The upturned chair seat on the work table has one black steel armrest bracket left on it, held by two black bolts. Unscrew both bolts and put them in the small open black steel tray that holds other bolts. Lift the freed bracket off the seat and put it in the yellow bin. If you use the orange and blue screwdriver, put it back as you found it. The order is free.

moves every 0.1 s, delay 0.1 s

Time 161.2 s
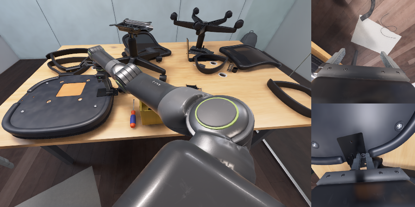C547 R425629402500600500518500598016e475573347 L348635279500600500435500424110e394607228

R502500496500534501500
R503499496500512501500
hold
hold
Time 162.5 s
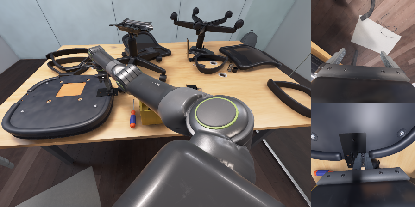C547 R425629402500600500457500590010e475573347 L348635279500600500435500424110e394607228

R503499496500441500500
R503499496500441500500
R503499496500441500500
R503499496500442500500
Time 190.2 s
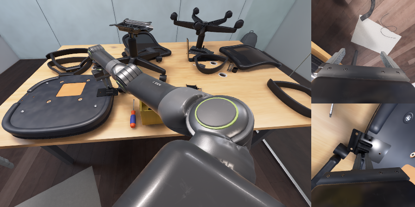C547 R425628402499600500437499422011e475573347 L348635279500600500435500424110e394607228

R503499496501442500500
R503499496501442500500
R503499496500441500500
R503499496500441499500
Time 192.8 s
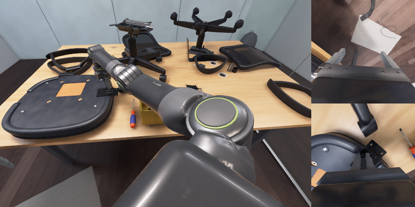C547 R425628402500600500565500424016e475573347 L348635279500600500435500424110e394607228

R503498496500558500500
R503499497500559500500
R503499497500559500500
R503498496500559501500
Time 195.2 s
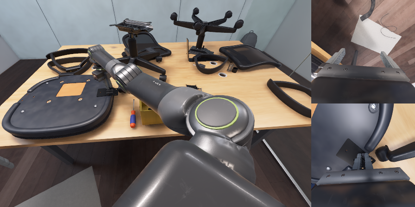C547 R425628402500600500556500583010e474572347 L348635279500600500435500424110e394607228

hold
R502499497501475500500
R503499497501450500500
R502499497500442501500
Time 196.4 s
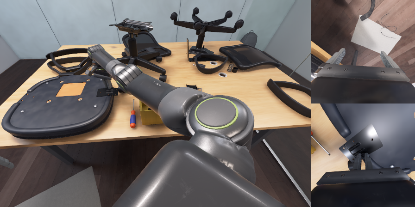C547 R425628402500600500401500512010e475573347 L348635279500600500435500424110e394607228

R503499496500441500500
R503499496500441500500
R503499496500441500500
R503499496500442500500
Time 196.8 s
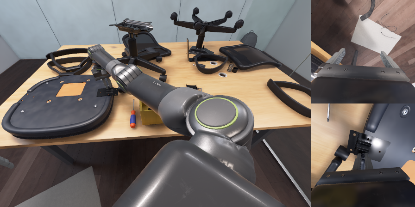C547 R425628402499600500429500430010e475573347 L348635279500600500435500424110e394607228

R503499496500442499500
R504499496500441499500
R504499496500441500500
R504499496500441500500
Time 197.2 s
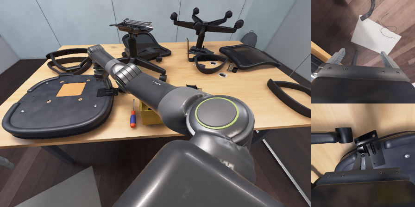C547 R425628402500600500510500401010e475573347 L348635279500600500435500424110e394607228

R503499496500441500500
R503499497500441500500
R503499497501441500500
R503499497501441500500
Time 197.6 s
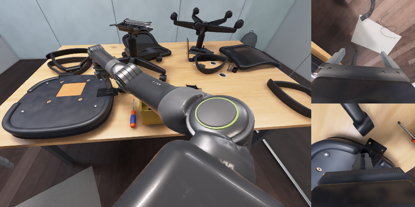C547 R425628402500600500590500456010e475573347 L348635279500600500435500424110e394607228

R503499497500441500510
R503499497500442500505
R503499497500446500500
R503499497500466500500
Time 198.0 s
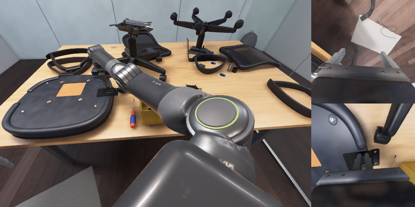C547 R425628402500600500595500530011e474572347 L348635279500600500435500424110e394607228

R503499497500488501500
hold
R503499497501500500500
hold
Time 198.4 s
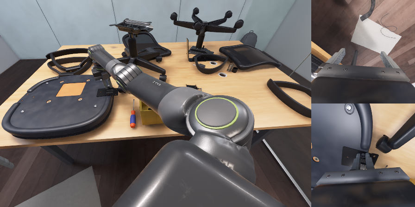C547 R425628402500600500587501549015e475573347 L348635279500600500435500424110e394607228

hold
hold
hold
R502498496500525500500
R502498496500550500500
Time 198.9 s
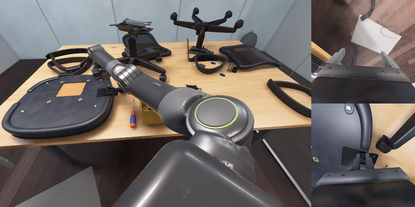C547 R425628402500600500589500545015e475573347 L348635279500600500435500424110e394607228

R502498497500558500500
R503498497500559500500
R503498497500559501500
R503498497500559501500
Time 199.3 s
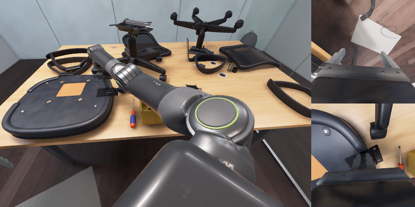C547 R425628402500600500591500460015e475573347 L348635279500600500435500424110e394607228

R503499497500559500500
R502498496500559500500
R502498496500558500500
R503499497500558500500
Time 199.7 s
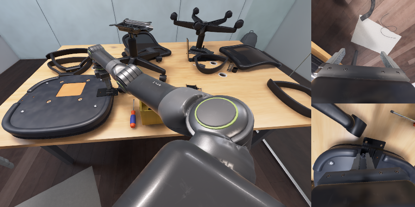C547 R425628402500600500526500403015e475574347 L348635279500600500435500424110e394607228

R502498497500559500500
R503499496500559500500
R503499496500559500500
R503499497500559501500
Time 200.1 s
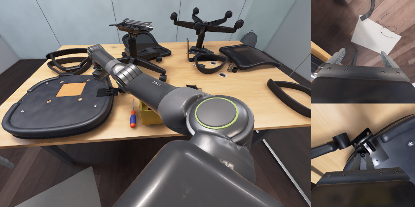C547 R425628402500600500441500420015e475573347 L348635279500600500435500424110e394607228

R502498497500559501500
R503499497500559500500
R502498497500558500500
R502498496500558500500
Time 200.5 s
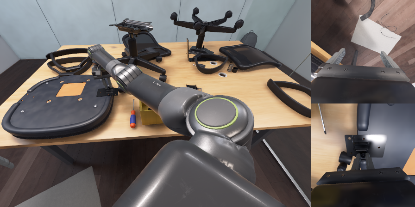C547 R425628402500600500400500496015e475573347 L348635279500600500435500424110e394607228

R502498496500559501500
R503498496500559501500
R503499497500559500500
R503499497500559500500
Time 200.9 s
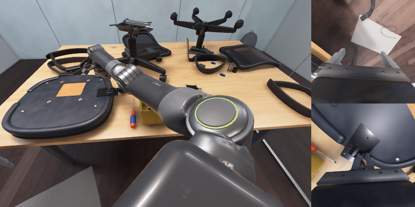C547 R425628402500600500434500576015e475573347 L348635279500600500435500424110e394607228

R502498497500558500500
R503499497500558500500
R502499497500559500500
R503500497500555500485
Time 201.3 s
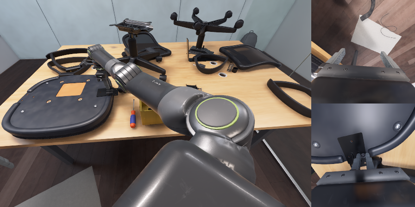C547 R425628402500600499518500598015e474571347 L348635279500600500435500424110e394607228

R503499496501534500500
R503500496501512500500
hold
hold
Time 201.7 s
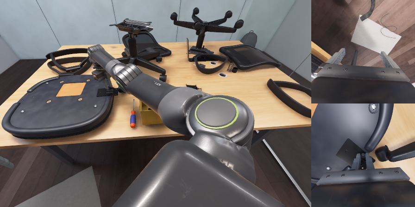C547 R425628402500600500556500583011e475573347 L348635279500600500435500424110e394607228

hold
hold
hold
R503499497500475500500
R503499497500450500500
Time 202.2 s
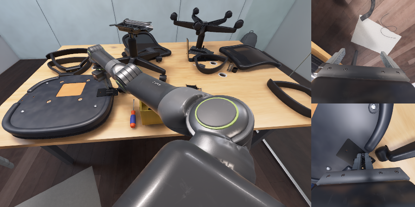C547 R425628402500600500543500590011e475572347 L348635279500600500435500424110e394607228

R503499497500442500500
R503499496500441500500
R503499496500441500500
R503499496500441500500
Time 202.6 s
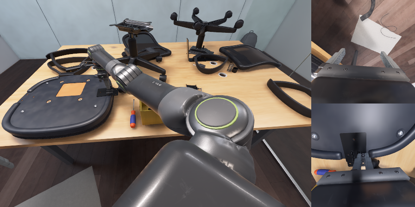C547 R425628402500600500457500590011e475573347 L348635279500600500435500424110e394607228

R503499496500441500500
R503499496500442500500
R503499496500442500500
R503499496500441500500
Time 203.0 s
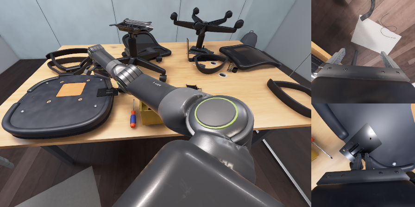C547 R425628402499600500403499523011e475574347 L348635279500600500435500424110e394607228

R503499496500441499500
R503499496500441499500
R503499496500441500500
R503499496500441500500
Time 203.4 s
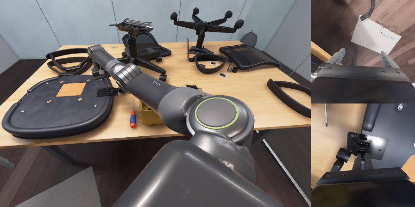C547 R425628402500600500421500438011e475573347 L348635279500600500435500424110e394607228

R503499496500441500500
R503499496500442500500
R503499496501442500500
R503499496501441500500
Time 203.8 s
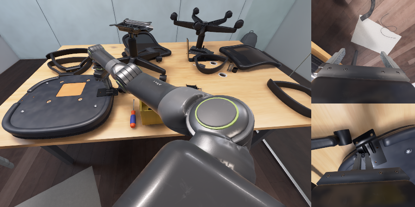C547 R425628402500600500499500400011e475573347 L348635279500600500435500424110e394607228

R503499496500441500500
R503499496500441500500
R503499497501441500500
R503499497501441500500
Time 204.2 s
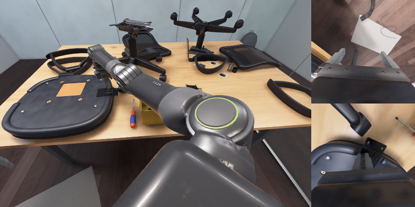C547 R425628402499600500578500437011e475573347 L348635279500600500435500424110e394607228

R503499497500442500500
R503499497500442500510
R503499497501441500505
R503499497501445500500
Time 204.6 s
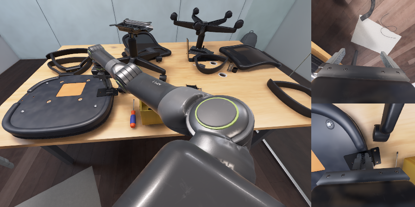C547 R425628402500600500598500521011e475573347 L348635279500600500435500424110e394607228

R503499497500466500500
R502498496500488500500
hold
hold
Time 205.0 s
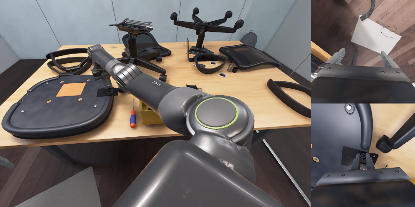C547 R425628402500600500587500550016e475573347 L348635279500600500435500424110e394607228

R503499497
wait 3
R503498497500525500500
R502498497500550500500
R502498497500558500500
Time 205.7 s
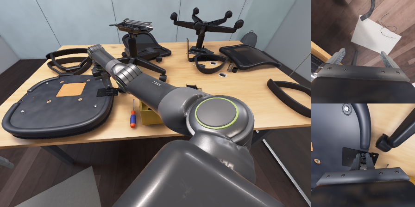C547 R425628402500600500597500525016e475572347 L348635279500600500435500424110e394607228

R502498496500559500500
R503498496501559500500
R503498496501559500500
R503499496500559501500
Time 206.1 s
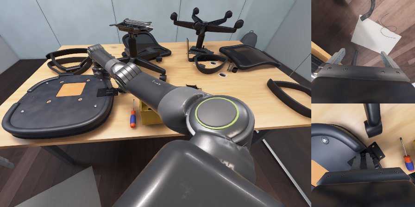C547 R425627402500600500580500440016e475573347 L348635279500600500435500424110e394607228

R503499496500559501500
R503499497500558500500
R502498497499558500500
R502498497500559500500
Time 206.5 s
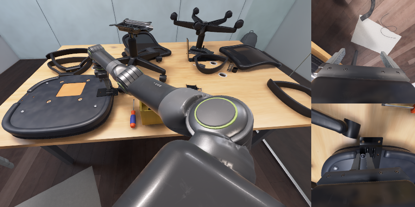C547 R425628402500600500504500400016e475573347 L348635279500600500435500424110e394607228

R503498497500559500500
R503499496500559500500
R503499497500559500500
R502499496500559500500
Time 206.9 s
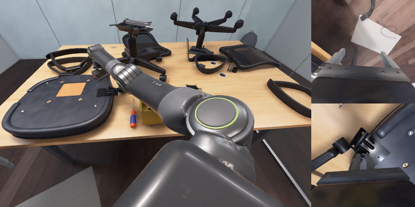C547 R425627402500600500424500435016e475573347 L348635279500600500435500424110e394607228

R502498496500559501500
R503498497500558501500
R504499497500559500500
R502498497500559500500
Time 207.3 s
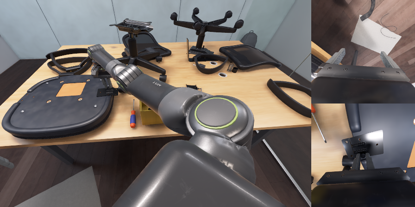C547 R425627402500600500402500518016e475573347 L348635279500600500435500424110e394607228

R502499496500558500500
R502498497500558500500
R503499497500559500500
R503498497500559501500
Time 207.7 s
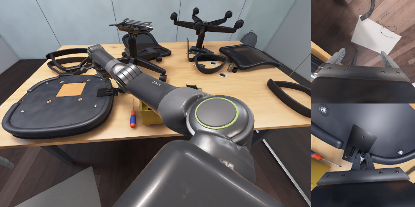C547 R425627402500600500453501588016e475572347 L348635279500600500435500424110e394607228

R503499497501559501500
R502499497500559500500
R502500496500554500484
R502499496500534500500
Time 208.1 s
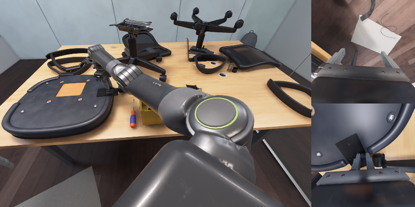C547 R425627402500600500539501592016e475573347 L348635279500600500435500424110e394607228

R503500497500512500500
R503499497
hold
hold
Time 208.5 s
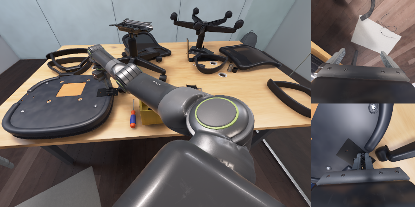C547 R425628402500600500556500583010e475573347 L348635279500600500435500424110e394607228

hold
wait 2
R503499497500475500500
R503499497500450500500
R503499497501442500500
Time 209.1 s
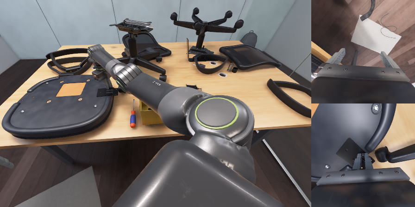C547 R425628402500600500532500595010e475572347 L348635279500600500435500424110e394607228

R503499496500442500500
R503499496500441500500
R503499496500441500500
R503499496500441500500
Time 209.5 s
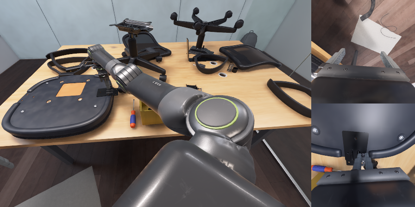C547 R425628402500600500447500585010e475573347 L348635279500600500435500424110e394607228

R503499496500442500500
R503499496500442500500
R503499496500441500500
R503499496500441500500
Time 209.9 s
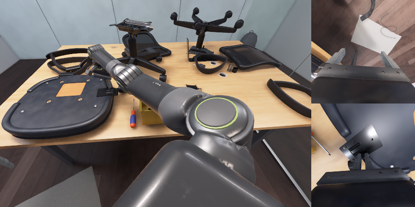C547 R425627402500600500401500512010e475573347 L348635279500600500435500424110e394607228

R503499496500441500500
R503499496500441500500
R503499496500441500500
R503499496500442500500
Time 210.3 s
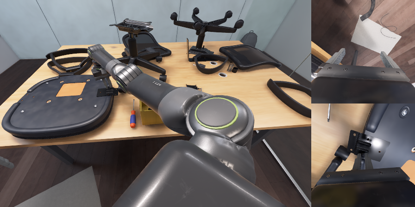C547 R425627402500600500429500430010e475573347 L348635279500600500435500424110e394607228

R503499496500442500500
R503499496501441500500
R503499496501441500500
R503499496500441500500
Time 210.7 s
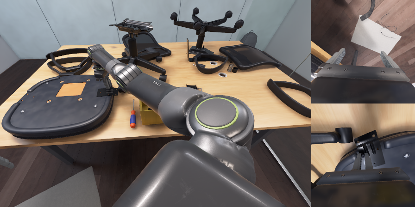C547 R425627402499600500510500401010e475574347 L348635279500600500435500424110e394607228

R503499496500441499500
R503499496500441499500
R503499497500441500500
R503499497500442500500
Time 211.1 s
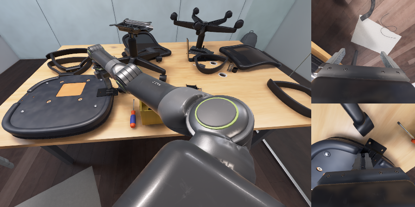C547 R425627402500600500584500446010e475572347 L348635279500600500435500424110e394607228

R503499497500442500510
R503499497501441500505
R503499497501445501500
R503499497500466500500
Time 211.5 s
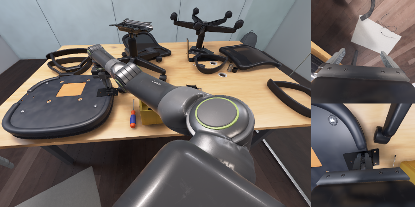C547 R425627402500600500595500531010e475574347 L348635279500600500435500424110e394607228

R503499497500488500500
hold
hold
hold
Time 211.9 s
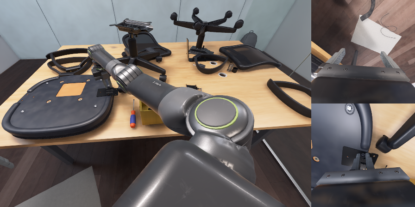C547 R425627402500600500587500549015e475573347 L348635279500600500435500424110e394607228

hold
hold
R502498496500525500500
R502498496500550500500
R502498497500558500500
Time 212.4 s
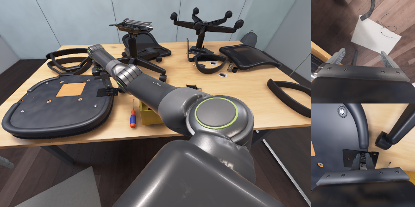C547 R425627402500600500599500514015e475573347 L348635279500600500435500424110e394607228

R503498497500558500500
R503498497500559500500
R503499497500559500500
R503498497500559500500
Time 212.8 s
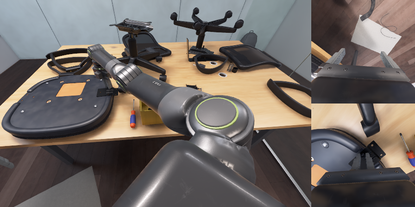C547 R425627402500600500573500432015e475572347 L348635279500600500435500424110e394607228

R502498496500559500500
R502498496500559500500
R503498496500558500500
R503498497500558500500
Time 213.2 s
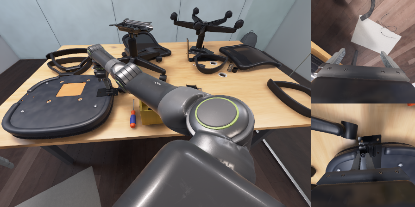C547 R425627402500600500493500400015e475572347 L348635279500600500435500424110e394607228

R503499497500559500500
R502498496501559500500
R503499496500559500500
R503499496500559501500
